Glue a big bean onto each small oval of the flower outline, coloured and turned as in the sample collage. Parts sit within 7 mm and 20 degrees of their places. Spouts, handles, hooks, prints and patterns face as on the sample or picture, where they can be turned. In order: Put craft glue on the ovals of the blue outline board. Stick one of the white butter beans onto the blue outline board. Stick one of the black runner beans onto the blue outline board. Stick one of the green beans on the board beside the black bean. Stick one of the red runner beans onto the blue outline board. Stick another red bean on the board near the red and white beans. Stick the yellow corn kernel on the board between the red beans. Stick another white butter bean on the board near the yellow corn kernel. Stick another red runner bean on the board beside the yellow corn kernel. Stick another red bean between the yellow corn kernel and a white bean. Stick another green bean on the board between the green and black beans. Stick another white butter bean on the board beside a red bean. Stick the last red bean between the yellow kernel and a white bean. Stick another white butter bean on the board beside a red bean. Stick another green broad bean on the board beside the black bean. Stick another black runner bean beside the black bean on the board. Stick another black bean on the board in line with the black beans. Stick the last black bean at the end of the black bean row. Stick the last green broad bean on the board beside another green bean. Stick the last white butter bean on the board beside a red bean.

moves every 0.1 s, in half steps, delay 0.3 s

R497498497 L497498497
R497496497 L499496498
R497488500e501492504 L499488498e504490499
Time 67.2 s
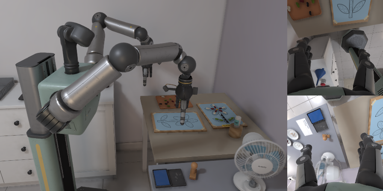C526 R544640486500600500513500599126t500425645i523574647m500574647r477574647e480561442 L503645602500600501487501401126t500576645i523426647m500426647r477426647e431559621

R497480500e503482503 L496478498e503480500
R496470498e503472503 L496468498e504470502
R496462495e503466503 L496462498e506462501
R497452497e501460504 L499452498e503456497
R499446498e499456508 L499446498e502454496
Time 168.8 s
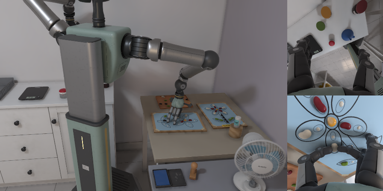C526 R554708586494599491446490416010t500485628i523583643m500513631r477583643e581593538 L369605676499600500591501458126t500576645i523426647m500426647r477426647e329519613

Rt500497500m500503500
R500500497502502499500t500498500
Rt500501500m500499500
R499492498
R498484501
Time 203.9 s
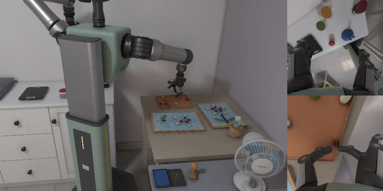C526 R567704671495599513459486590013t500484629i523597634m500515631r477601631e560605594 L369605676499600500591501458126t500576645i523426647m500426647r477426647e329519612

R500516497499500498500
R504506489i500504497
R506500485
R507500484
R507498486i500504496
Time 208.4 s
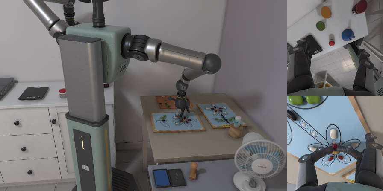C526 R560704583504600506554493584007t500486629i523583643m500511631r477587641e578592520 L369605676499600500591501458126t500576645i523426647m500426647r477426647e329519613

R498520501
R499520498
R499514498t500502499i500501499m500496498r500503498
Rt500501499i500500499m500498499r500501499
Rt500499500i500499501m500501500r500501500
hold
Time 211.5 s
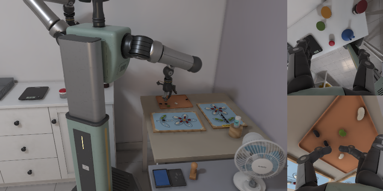C526 R545704646504600508551491585016t500482629i523601630m500516631r477602629e569611577 L369605676499600500591501458126t500576645i523426647m500426647r477426647e329519612

R487500541
R493500523
R498498510
hold
hold
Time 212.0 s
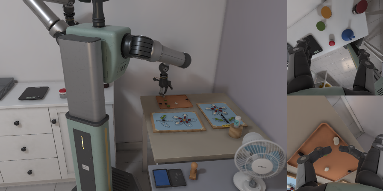C526 R540704666506599508550490586016t500482629i523601630m500516631r477602629e558611594 L369605676499600500591501458126t500576645i523426647m500426647r477426647e329519612

hold
hold
hold
R503498497
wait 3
R500514497500498500500
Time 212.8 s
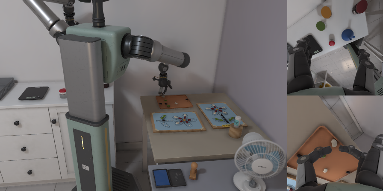C526 R539704668506599509550489586016t500482629i523601630m500516631r477602629e557611595 L369605676499600500591501458126t500576645i523426647m500426647r477426647e329519612

R499528496
R499528496500498500500
R500516497
R496508493
R494502489
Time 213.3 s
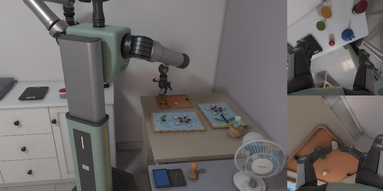C526 R539707668506599509549490586016t500482629i523601630m500516631r477602629e556612595 L369605676499600500591501458126t500576645i523426647m500426647r477426647e329519612

R496498488
R497498490
R499500496
R503502500
R503502500
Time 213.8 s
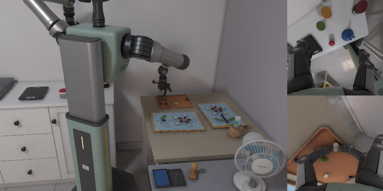C526 R539710666506599509549489586016t500482629i523601630m500516631r477602629e556614594 L369605676499600500591501458126t500576645i523426647m500426647r477426647e329519612

hold
Rt500501500m500498500
Rt500505500m500495500
Rm500495500
R500500500m500495500
Rt500500499i500501499m500498498
R500500497t500501498i500498501m500494496r500495504
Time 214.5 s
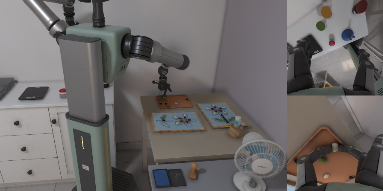C526 R539710666506599509549489587015t500483629i523601630m500516631r477602629e556614594 L369605676499600500591501458126t500576645i523426647m500426647r477426647e329519612

R500500497t500502498i500495504r500494505
R500492497i500494505m500495498r500494505
R502480496t500503499i500496503r500494505
R505468491501498502500i500498502r500494505
R509464482501496502500r500493505
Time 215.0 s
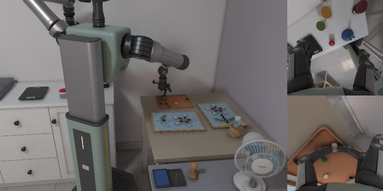C526 R539710667506599509549489587011t500484628i523597634m500513630r477599632e556614594 L369605676499600500591501458126t500576645i523426647m500426647r477426647e329519612

R519468466500494500500
R529478448500490500500
R538488430500486500500t500503499i500500499r500497502e547484438
R543496416500484500500e549484427
R546500411500484500500e547486418
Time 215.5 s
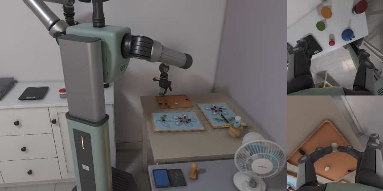C526 R540704664505599510547489587010t500485629i523592638m500513631r477591638e561611590 L369605676499600500591501458126t500576645i523426647m500426647r477426647e329519612

R548502407500482500500
R547500410500482500500
R547502410500484500500
R547502412500484500500
R547502410498482501500
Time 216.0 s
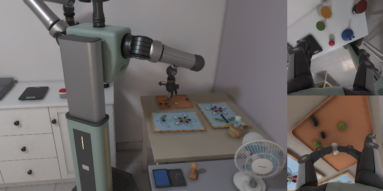C526 R552702640504599511533489594010t500485629i523587641m500513631r477587641e574607568 L369605676499600500591501458126t500576645i523426647m500426647r477426647e329519612

R546502411498482501500
R546504408500482500500
R546502408500484500500
R547502410500484500500
R546502411500482500500
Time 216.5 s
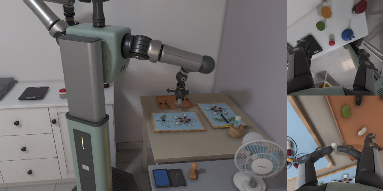C526 R564703615502599510517489598010t500485629i523587641m500513631r477587641e580601543 L369605676499600500591501458126t500576645i523426647m500426647r477426647e329519612

R544502412500484500500
R538502423500486500500
R532502438500488500500
R521500457499492498500
R513500474499496498500
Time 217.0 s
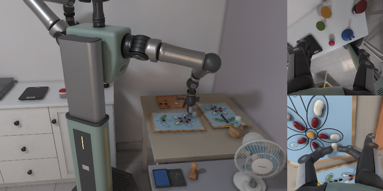C526 R577704590500599511501489599010t500485629i523587641m500513631r477587641e579591521 L369605676499600500591501458126t500576645i523426647m500426647r477426647e329519613

R505500488500498500500
R501498494
hold
hold
hold
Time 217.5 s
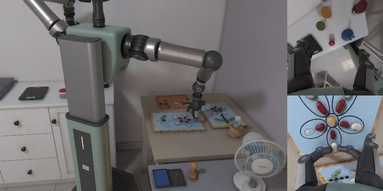C526 R582705580500599511494489599010t500485629i523587641m500513631r477587641e577586514 L369605676499600500591501458126t500576645i523426647m500426647r477426647e329519613

hold
hold
R496498501
hold
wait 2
R501510502500498500500
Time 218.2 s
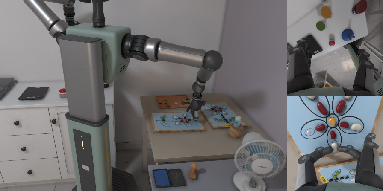C526 R581704580500599511494489599010t500485629i523587641m500513631r477587641e577586514 L369605676499600500591501458126t500576645i523426647m500426647r477426647e329519613

R503522503
R501520502
R500512500t500502499i500504498m500496498
Rt500501500i500501499m500499500
Rt500499500i500499500m500501500
R499502498
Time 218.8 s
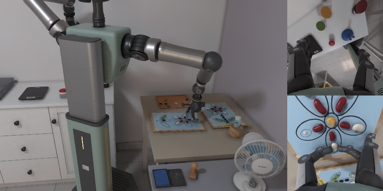C526 R582708581499599511493489599010t500485629i523587641m500513631r477587641e578588516 L369605676499600500591501458126t500576645i523426647m500426647r477426647e329519613

R499502498t500498500i500497502m500501500
Rt500498500i500499501m500502500
Rt500497500i500501500m500503500r500501499
Rt500498500
R499496498i500499501
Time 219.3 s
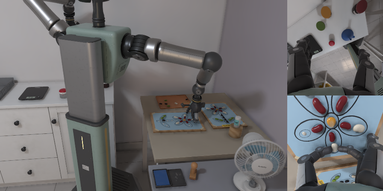C526 R582709581500599511493489599012t500484628i523586641m500514630r477587641e578589516 L369605676499600500591501458126t500576645i523426647m500426647r477426647e329519613

R499490498i500499500
R498482501i500502499r500501499
R493474511i500510493r500508495
R483468524i500511492r500511492
R473474546497496500500i500512491r500511492
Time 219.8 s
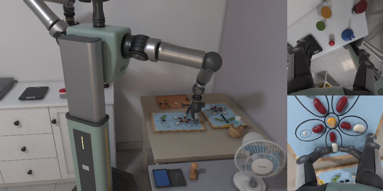C526 R582708581499599511493489599017t500482628i523587642m500516630r477588640e578588516 L369605676499600500591501458126t500576645i523426647m500426647r477426647e329519613

R464484563
R454494579497496500500i500506495e511532571
R447498590497494500500i500503497r500504496
R447500593499494498500i500502498
R444502592497494500500
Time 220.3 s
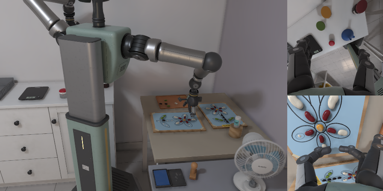C526 R578702588499600510492490599017t500482628i523598633m500517630r477597634e579591521 L369605676499600500591501458126t500576645i523426647m500426647r477426647e329519613

R444502592497494500500
R445502594497494500500r500502498
R447504590497494500500
R445504591499494498500e473520602
R445504591499494498500r500505496
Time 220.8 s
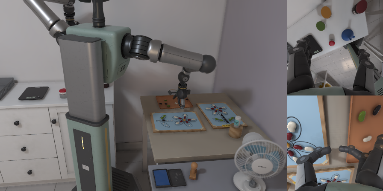C526 R564702614499600507486493599017t500482628i523602630m500517630r477599633e579601546 L369605676499600500591501458126t500576645i523426647m500426647r477426647e329519613

R447502587
R452502578498496501500r500503497
R463502562498496501500r500503497
R475500541500496500500r500503497
R483500524r500503498
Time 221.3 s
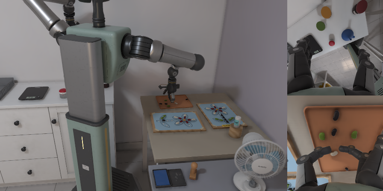C526 R549704642500600505481495598017t500482628i523602630m500517630r477600632e571607574 L369605676499600500591501458126t500576645i523426647m500426647r477426647e329519612

R495500509
Rr500503497
R500498497
hold
R500500497
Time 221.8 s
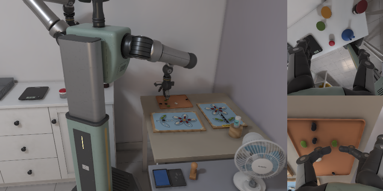C526 R542704653499600504478496598017t500482628i523602630m500517630r477601631e565609585 L369605676499600500591501458126t500576645i523426647m500426647r477426647e329519612

R502508499
R502516499
R500522497
R500522497
R499518498
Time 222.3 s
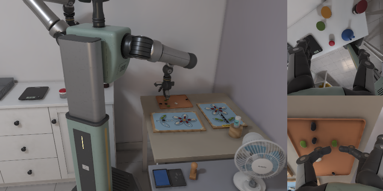C526 R542705653499600504478496598017t500482628i523602630m500517630r477603629e565609585 L369605676499600500591501458126t500576645i523426647m500426647r477426647e329519612

R499512498
hold
hold
Rt500501500m500499500
Rt500505500m500495500
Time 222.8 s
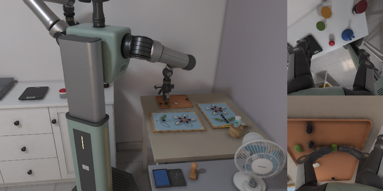C526 R542711653499600504478496598017t500482628i523602630m500517630r477603629e564612586 L369605676499600500591501458126t500576645i523426647m500426647r477426647e329519612

hold
Rm500495500
Rt500499500m500499499
Rt500500499i500497503m500495497r500496503
Rt500501499i500494505r500494505
R500492497t500503499m500495498r500494505
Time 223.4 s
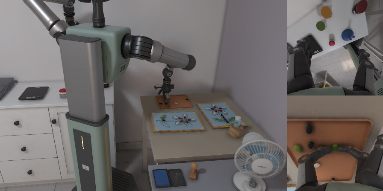C526 R542711653499600504478496598011t500485629i523602630m500514631r477603629e564612586 L369605676499600500591501458126t500576645i523426647m500426647r477426647e329519612

R500480497i500494505r500494505
R501470494500498500500i500494505r500494505
R498464488500494500500t500504498i500493505r500493505
R498468478500486500500i500496503r500493504e515478490
R499476470500480500500r500494504e518472488
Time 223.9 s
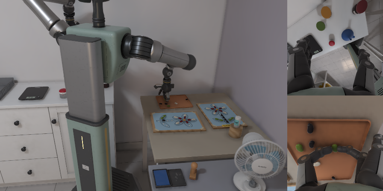C526 R542709653499600504478496597010t500484629i523597634m500512630r477597634e564611585 L369605676499600500591501458126t500576645i523426647m500426647r477426647e329519612

R496486460500472500500i500499501r500494504e522472479
R494494451501468502500i500499500r500494503e523480471
R495498447501466502500r500497502
R495500447503464500500
R495500447500464500500i500503498r500499500
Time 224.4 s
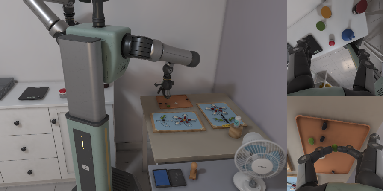C526 R541702647499600504463496593010t500484629i523591638m500512630r477587641e569605581 L369605676499600500591501458126t500576645i523426647m500426647r477426647e329519612

R494500448500464500500
R493500447501464502500
R494502445501464502500
R495502447500464500500
R495502447500464500500
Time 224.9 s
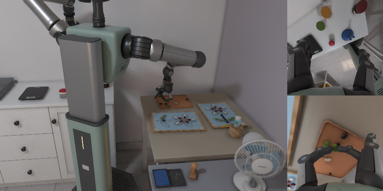C526 R540702633497600504434495575010t500484629i523588641m500512630r477582643e574602571 L369605676499600500591501458126t500576645i523426647m500426647r477426647e329519612

R494500448500464503500
R493500447500464503500
R494500445500464500500
R495502447500464500500
R495502447500464503500
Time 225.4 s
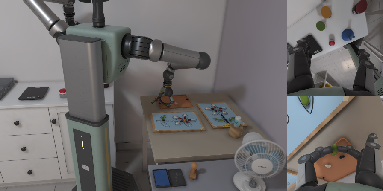C526 R538703620495600503414494551010t500484629i523589640m500512630r477582643e578601560 L369605676499600500591501458126t500576645i523426647m500426647r477426647e329519612

R494502445500464503500
R493502447500464500500
R494500448500466500500
R495500447500464500500
R494502445500464503500
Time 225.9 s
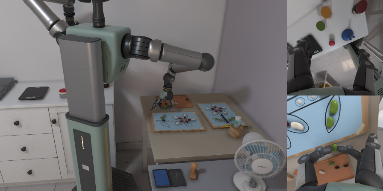C526 R536703605493600501402492519010t500484629i523589640m500512630r477582643e580599549 L369605676499600500591501458126t500576645i523426647m500426647r477426647e329519613

R494502445500464503500
R494502448500464500500
R493502447500464500500
R493500447498466501500
R495500447498466501500
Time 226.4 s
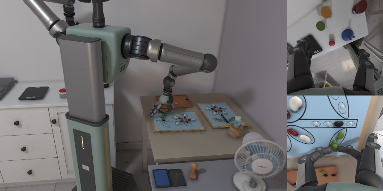C526 R534704589491600499402491481010t500484629i523589640m500512630r477582643e580597539 L369605676499600500591501458126t500576645i523426647m500426647r477426647e329519613

R495500450498464501500
R495500455498470501500t500504497m500497500
R497500461500476500500
R497500474500482500500
R497500484500488500500
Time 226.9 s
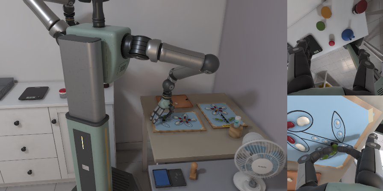C526 R532704575491600495414490450010t500484629i523589640m500512630r477582643e580596531 L369605676499600500591501458126t500576645i523426647m500426647r477426647e329519613

R499500493t500504498m500495498
hold
hold
Rm500494497
R499500498
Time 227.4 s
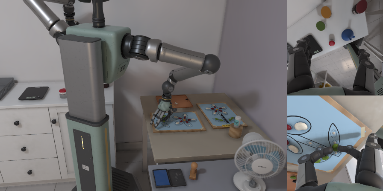C526 R531704569492599494423490437010t500485628i523589640m500513632r477582643e580594527 L369605676499600500591501458126t500576645i523426647m500426647r477426647e329519613

R499510496
R499520493
R499520496
R499514498t500502499m500495497
Rt500501500i500501500m500498499
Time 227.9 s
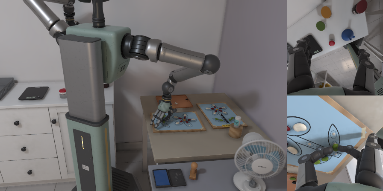C526 R531706569492599494423490438010t500486628i523589640m500514632r477582643e580595527 L369605676499600500591501458126t500576645i523426647m500426647r477426647e329519613

Rt500500499m500500501
Rt500499500m500501501
Ri500500501m500502501
Rt500498500i500498501
Rt500497500i500499501m500504501
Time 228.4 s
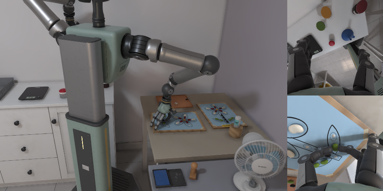C526 R531708568492599494423490438011t500485628i523589640m500513631r477582643e579596527 L369605676499600500591501458126t500576645i523426647m500426647r477426647e329519613

hold
Rt500499500i500503498
Rm500501500
Rt500500501i500515488m500498498r500520486
R499492498t500501501i500512491r500516490
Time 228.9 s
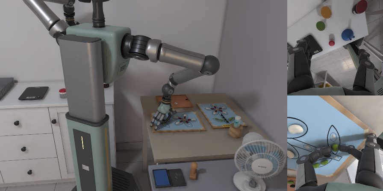C526 R531709568492599494423490438016t500482628i523587641m500517632r477582643e579596527 L369605676499600500591501458126t500576645i523426647m500426647r477426647e329519613

R500482500r500514490
R500474513500496500500r500506495
R499470527500492500500i500504496m500499500r500505496
R498476551502486499500r500503498e505504550
R499486571502480499500i500503497r500502499e504510574
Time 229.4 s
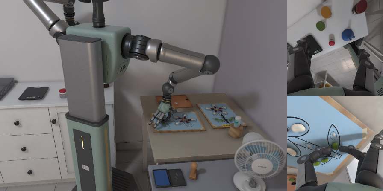C526 R531706569492600494423490437015t500483629i523599633m500516630r477598632e579595527 L369605676499600500591501458126t500576645i523426647m500426647r477426647e329519613

R498494589502474499500i500503498
R497500601502470499500
R496502606503468497500i500504497
R498502605503470497500i500502498
R498502605503470497500
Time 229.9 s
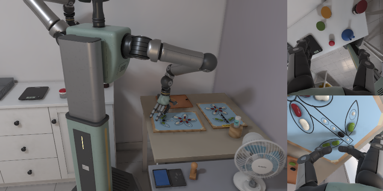C526 R531702587494600494436491424014t500483629i523600631m500515630r477603629e580597541 L369605676499600500591501458126t500576645i523426647m500426647r477426647e329519613

R498504602503470497500
R498504602503470497500i500502498e470502587
R498504602504470499500i500503497e467498583
R500504588503474500500
R499504571503478500500
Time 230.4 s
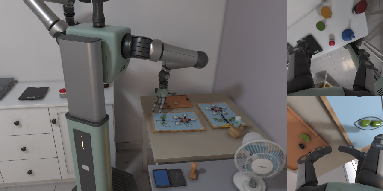C526 R532703617498600495461494408014t500483629i523600631m500515630r477603629e576602567 L369605676499600500591501458126t500576645i523426647m500426647r477426647e329519613

R498502548504484499500
R500500528502490499500
R502498512
hold
R500500497
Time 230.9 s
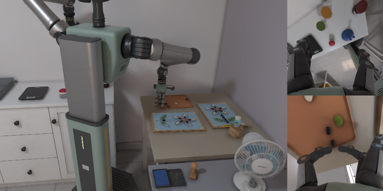C526 R532704636499600496480496402014t500483629i523600631m500515630r477603629e569601584 L369605676499600500591501458126t500576645i523426647m500426647r477426647e329519612

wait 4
R502500496
hold
hold
hold
R500508497
